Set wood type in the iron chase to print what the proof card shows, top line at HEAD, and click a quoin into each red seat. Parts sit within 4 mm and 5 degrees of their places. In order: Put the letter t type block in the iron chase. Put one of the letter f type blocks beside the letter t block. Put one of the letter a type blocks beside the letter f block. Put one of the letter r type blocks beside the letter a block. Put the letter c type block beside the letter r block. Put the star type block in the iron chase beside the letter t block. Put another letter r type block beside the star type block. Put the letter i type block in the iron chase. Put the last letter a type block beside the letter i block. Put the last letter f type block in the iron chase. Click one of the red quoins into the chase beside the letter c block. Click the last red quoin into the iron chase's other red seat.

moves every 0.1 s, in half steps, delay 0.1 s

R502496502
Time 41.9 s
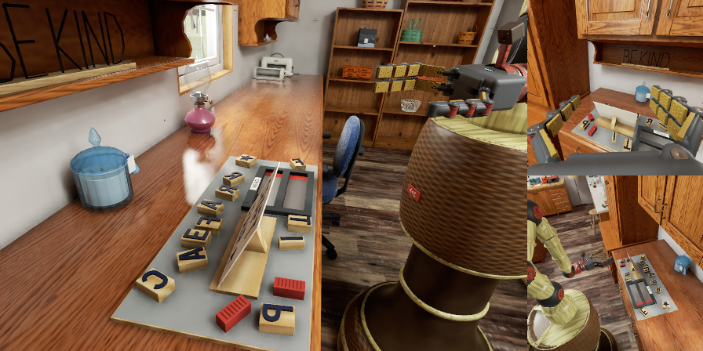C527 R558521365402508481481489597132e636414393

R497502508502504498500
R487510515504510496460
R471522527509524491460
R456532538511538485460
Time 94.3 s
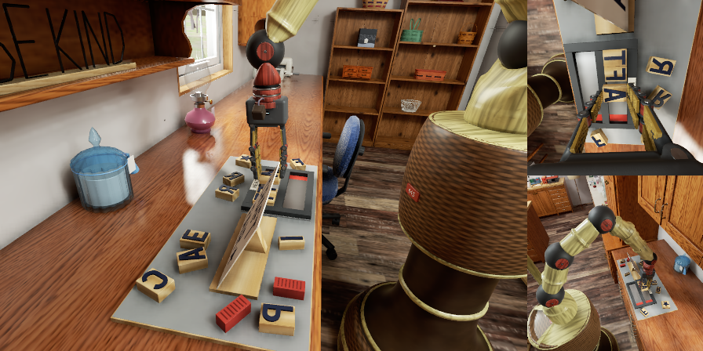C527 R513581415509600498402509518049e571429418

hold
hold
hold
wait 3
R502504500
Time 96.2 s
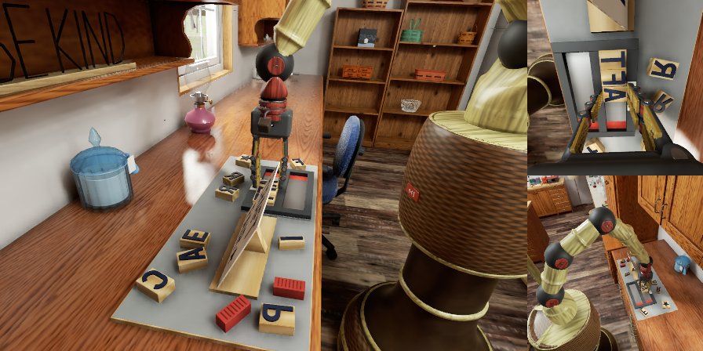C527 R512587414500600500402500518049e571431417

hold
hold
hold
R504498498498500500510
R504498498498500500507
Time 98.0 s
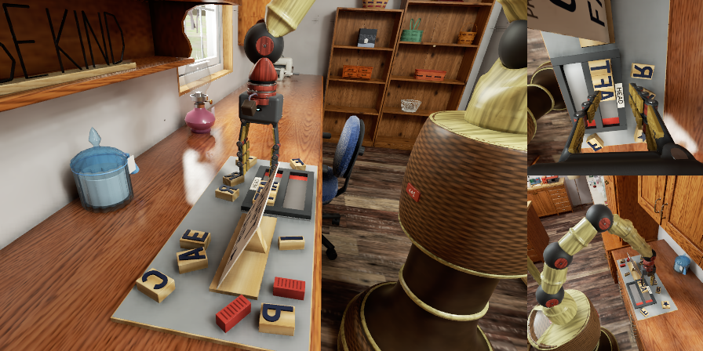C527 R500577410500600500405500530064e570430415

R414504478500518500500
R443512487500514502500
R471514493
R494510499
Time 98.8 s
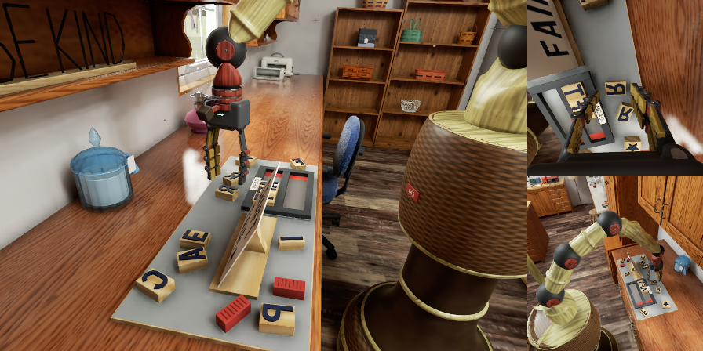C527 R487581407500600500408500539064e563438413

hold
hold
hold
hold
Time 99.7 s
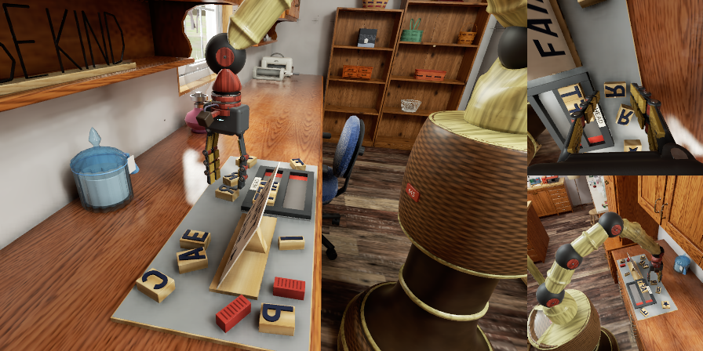C527 R486586407500600500408500539064e560441413

R504522500
hold
hold
R502494502500502500474
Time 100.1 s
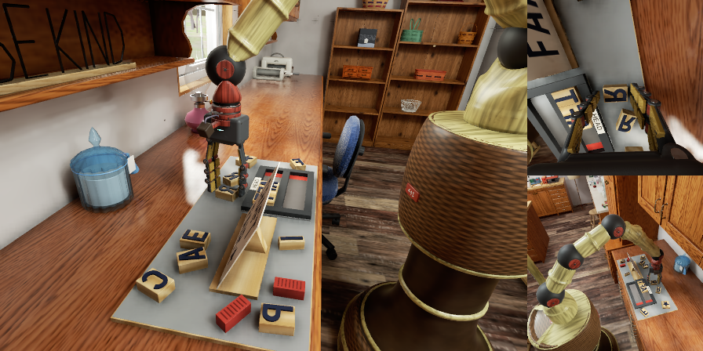C527 R487589407500600500408500539064e559443413

hold
hold
R502498502
hold
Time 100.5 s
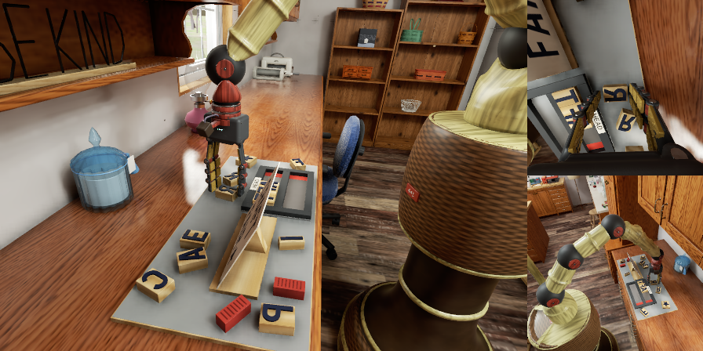C527 R487589407500600500408500540053e559443413

hold
hold
hold
hold
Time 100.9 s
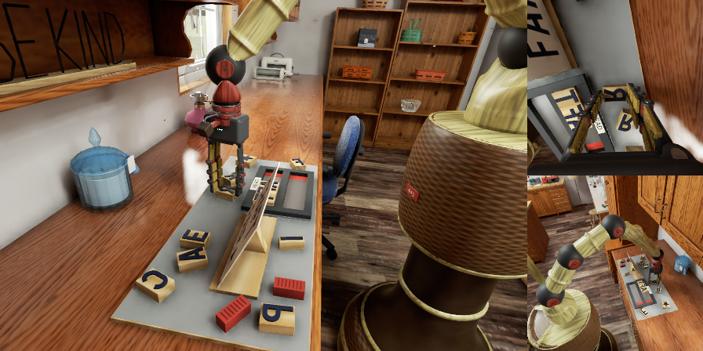C527 R487589407500600500408500540049e559443413

hold
R502476502
R506456505500498500500
R523440516498492498500
R549446531498488496500
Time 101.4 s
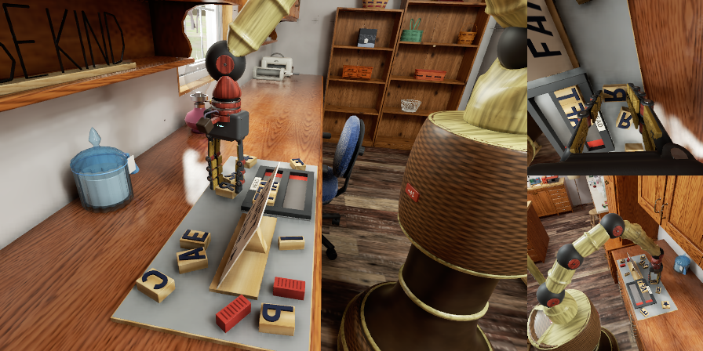C527 R487584407500600500408500539049e562438414

R576460547499482492500
R593478557499478490500
R597494561497476490500
R591504557497478492500
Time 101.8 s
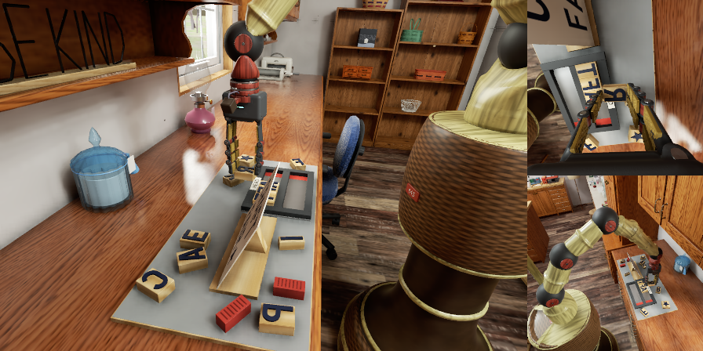C527 R502577416504600499404505527049e570429419

R564512540499486494500
R538518524500492496500
R513514509
hold
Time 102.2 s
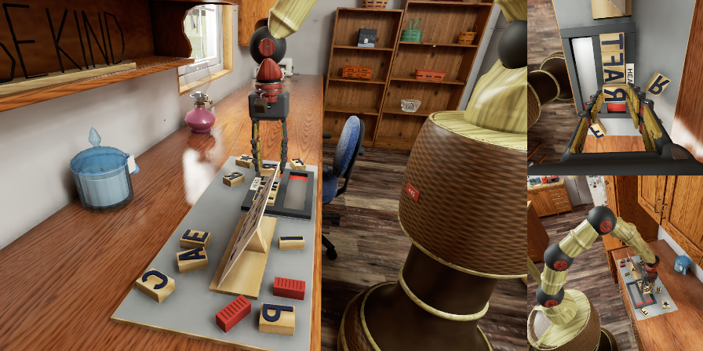C527 R514580423508600498402508518049e572428423

hold
hold
R504496502
hold
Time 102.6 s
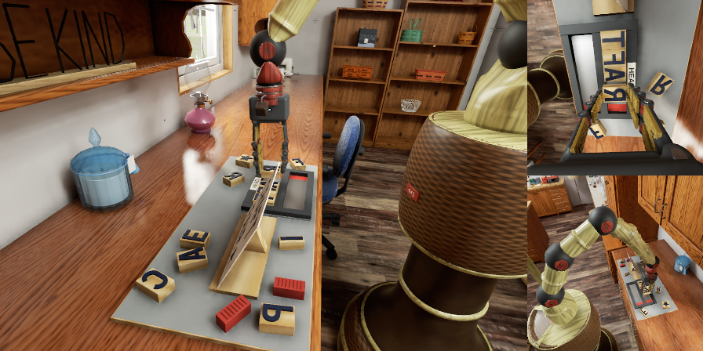C527 R514581423508600498402508518049e572428423

hold
hold
R502504500
R502512500
R502516500
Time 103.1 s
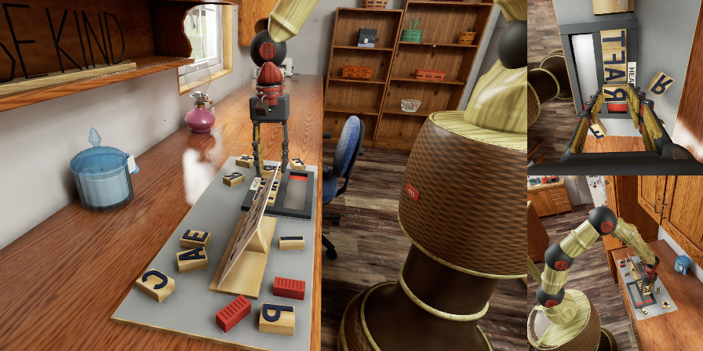C527 R514582423508600498402508518049e571429423

R502514502
R498508502
R498506500
R498504498500500504500
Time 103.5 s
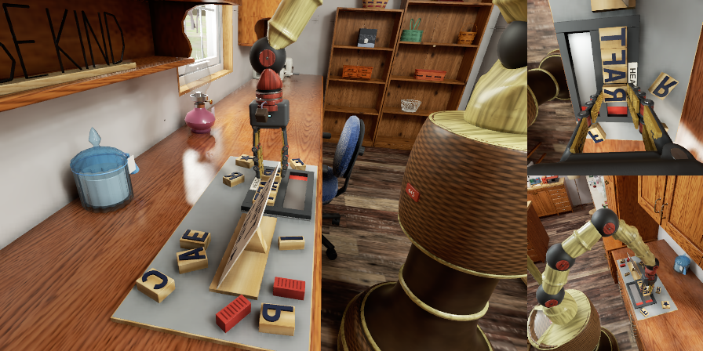C527 R514585423508600498402508518049e570431423

R502508496501500508500
R504506496501500510500
R504504496501500510500
R504504498501500508500
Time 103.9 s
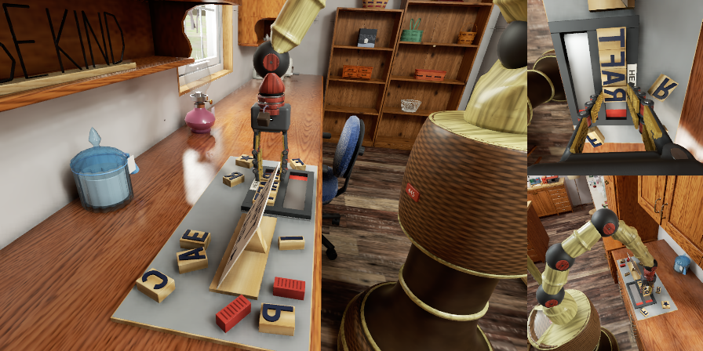C527 R514587422503600499402503518049e571430422

R506504499
R506502499500500502500
hold
hold
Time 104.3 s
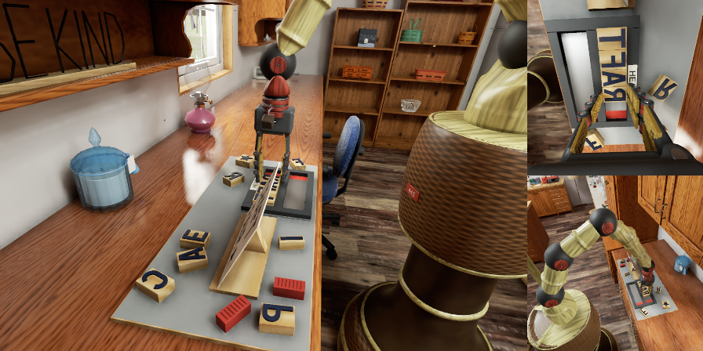C527 R514588422500600500402500518049e571430421

R504498500500500500510
R504498500500500500507
hold
hold
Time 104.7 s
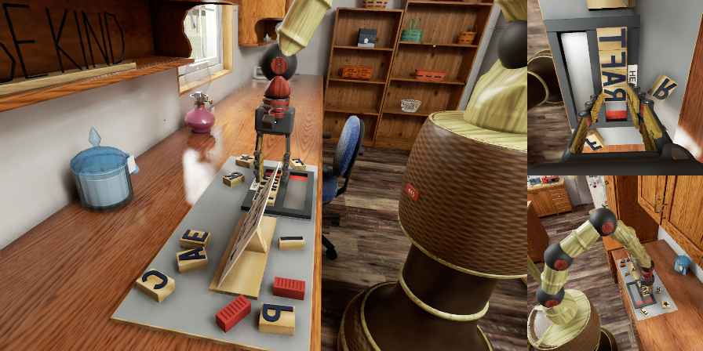C527 R514588422500600500402500518053e571430421

hold
hold
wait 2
R502478500
R496460498500502500508
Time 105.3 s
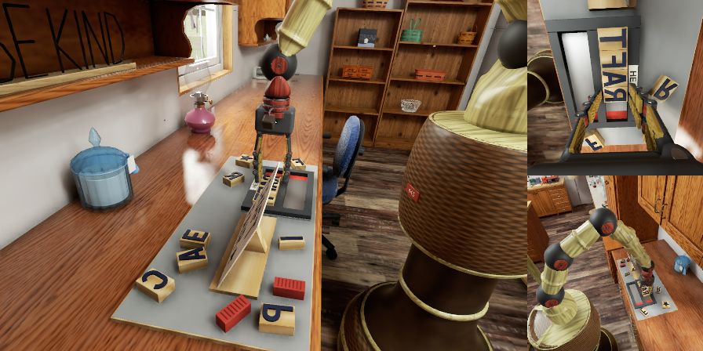C527 R514587422500600500402500518056e572429421

R477450486
R459458468500504500500
R441470440500506500500
R433480419500510500500
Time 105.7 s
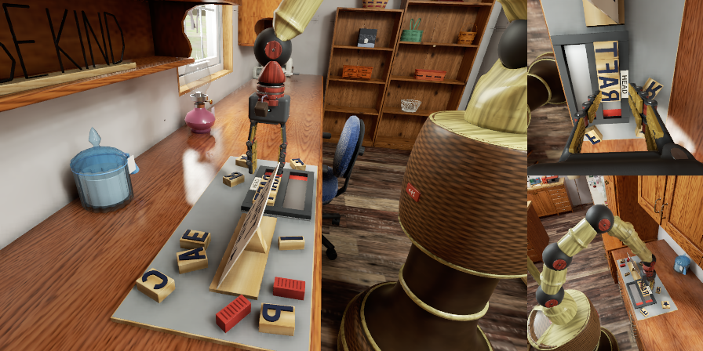C527 R507579416500600500402500521062e572427418

R435488403500510500500
R439490400498512500500
R443492398498512500500
R443494398498512502500
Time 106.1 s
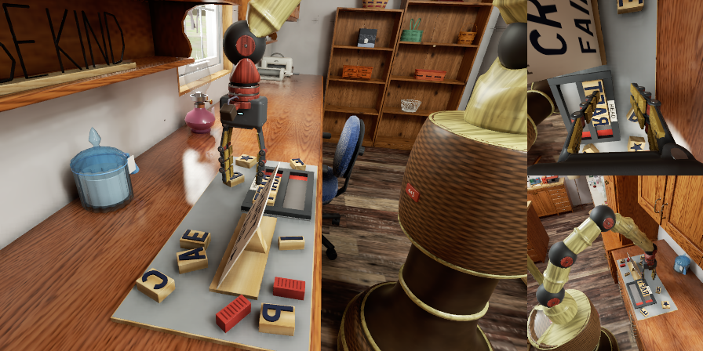C527 R494577396501600500404501528064e567433408

R448496397500512502500
R450496397500512502500
R452496395498514502500
R452498395498514502500
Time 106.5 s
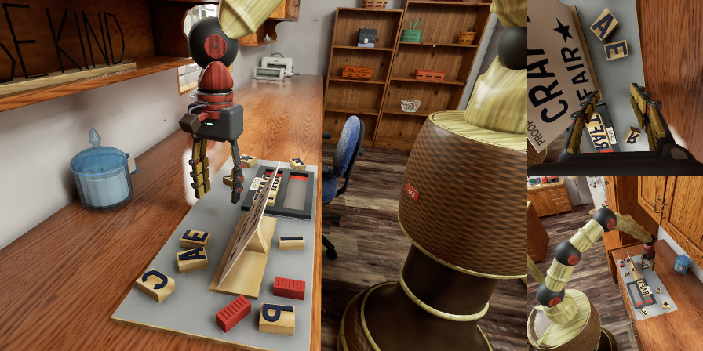C527 R483577375500600501407500537064e562442396

R454498393498512502500
R456498391498512502500
R460500392498510502500
R462500392498510502500
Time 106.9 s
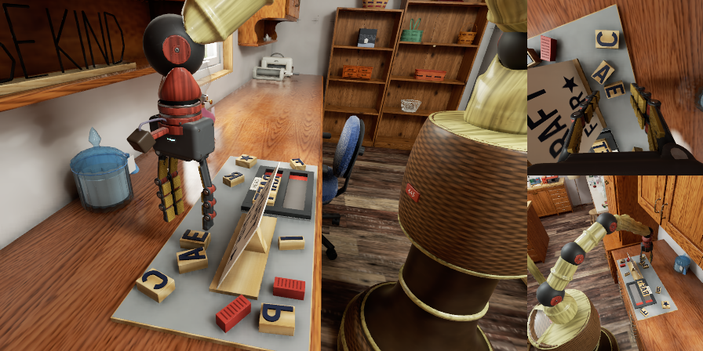C527 R473578353500600500410500544064e558454385

R468502396498508502500
R473504405498508502500
R482510434
R491512465
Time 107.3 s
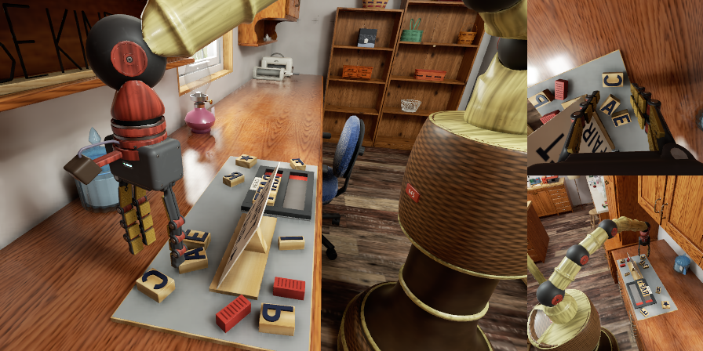C527 R467580334500600500413500549064e555468375

R499506490
hold
R502494502
R502496502500500500500
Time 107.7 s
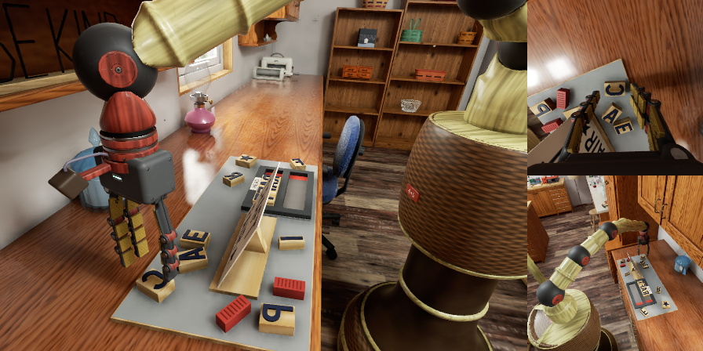C527 R466581333500600500413500549064e555470375

hold
hold
hold
hold
hold
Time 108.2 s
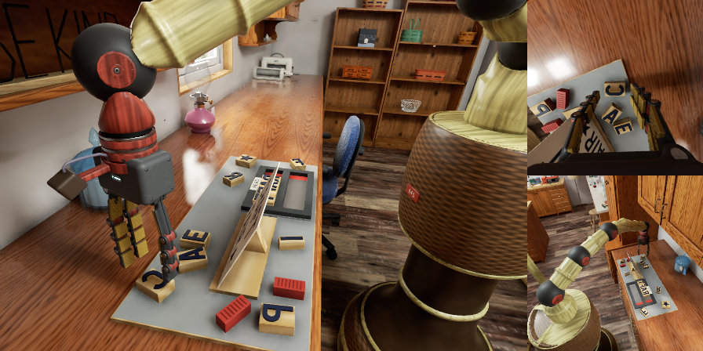C527 R466581333500600500413500549064e555471374

R504512502500502500500
R506528503
R506540503
R504534502
R504518502
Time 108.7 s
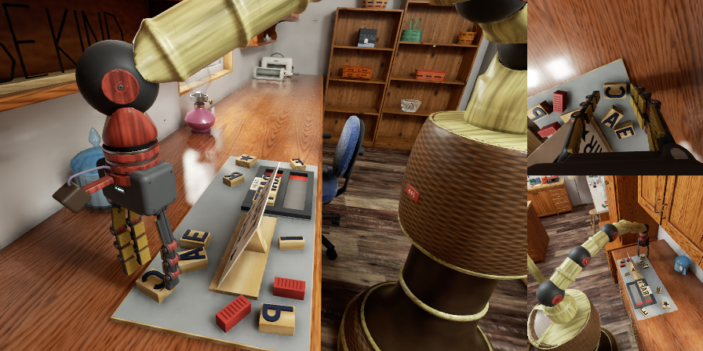C527 R466586333500600500413500550064e554474374

R504504502
hold
R504496502500500502474
hold
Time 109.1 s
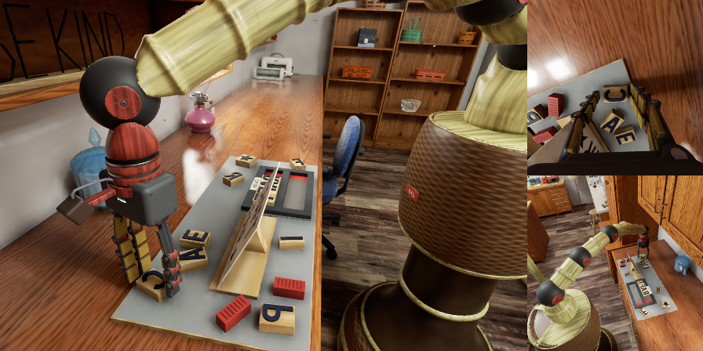C527 R466589333500600500413500550064e554476374

hold
hold
hold
hold
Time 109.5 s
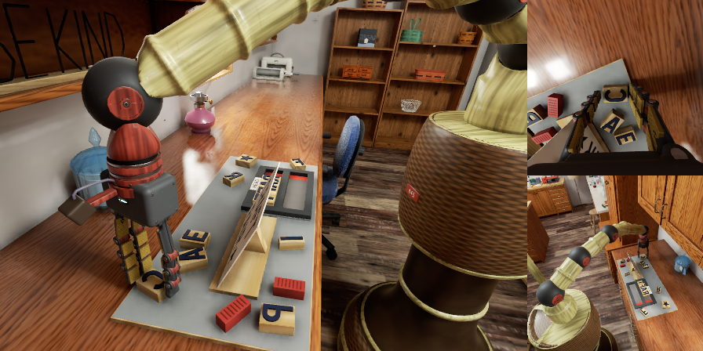C527 R466589333500600500413500550056e554475374

hold
hold
hold
hold
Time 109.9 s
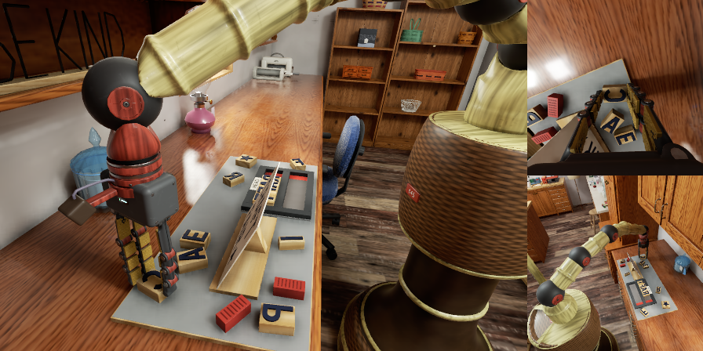C527 R466589333500600500413500550049e554475374

R502476502
R501458506
R502446524500498500500
R507454551500496498500
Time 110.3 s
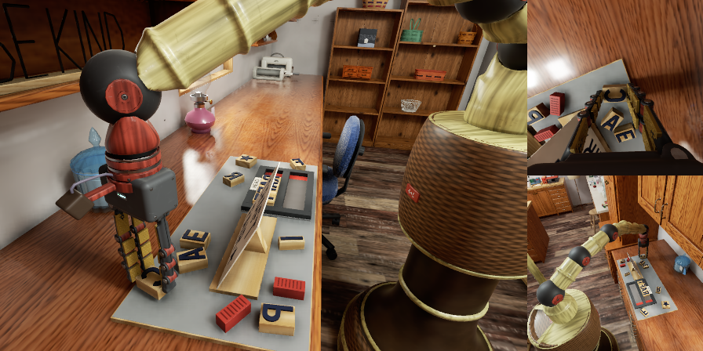C527 R466584333499600500413499550049e555471375

R518466582500494498500
R528476601500494496500
R537484612500492496500
R539488612500490496500
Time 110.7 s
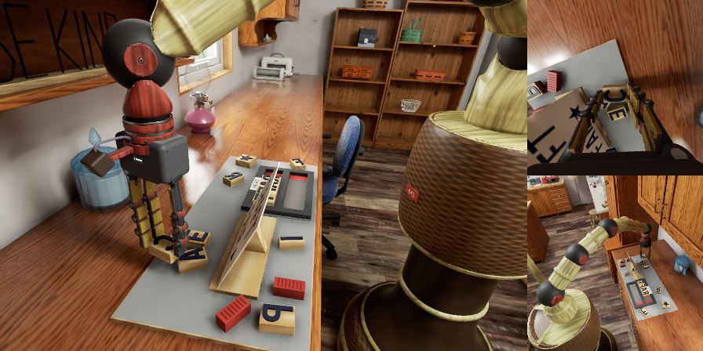C527 R470579349501600500411501546049e557457385

R543492613500490496500
R546492611502488496500
R550494611502488496500
R550494609500488496500
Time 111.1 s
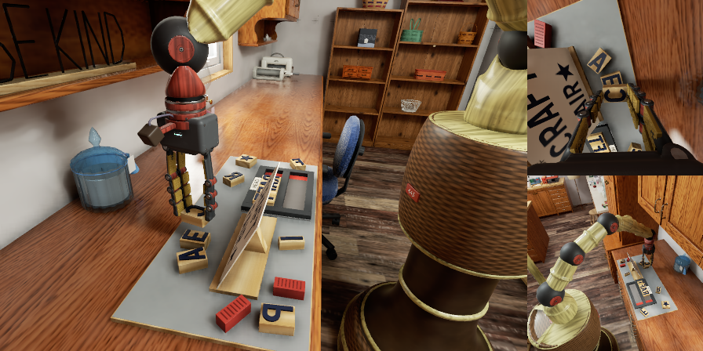C527 R479578371503600500408502539049e560445396

R552494607500488496500
R552494607500488496500
R556496608500488496500
R556496606500488496500
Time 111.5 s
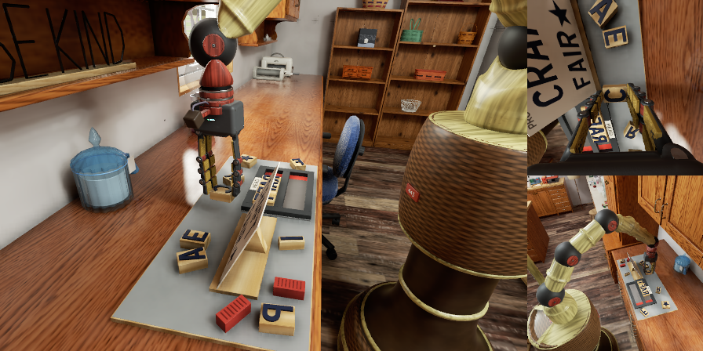C527 R489578392505600500405504531049e564437407

R558496604500488496500
R558498604498490496500
R562500604498490496500
R563500600498490496500
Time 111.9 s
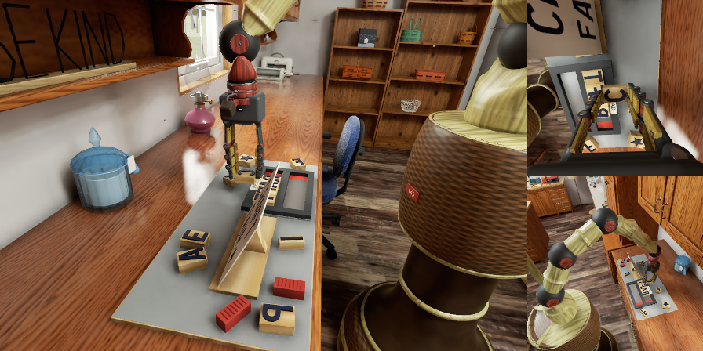C527 R501578413507600499403507524049e569431418

R566502591
R561504578500494498500
R547510553500496498500
R528514527
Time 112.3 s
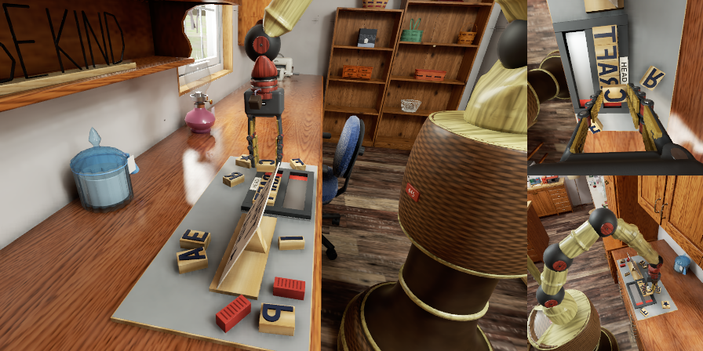C527 R513579430508600498402508519049e573428427

R511510507
hold
hold
R504496500
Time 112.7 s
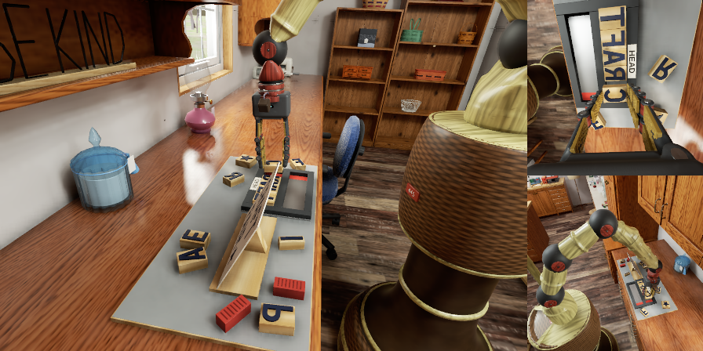C527 R515581432509600498402509518049e573428427

hold
hold
hold
hold
hold
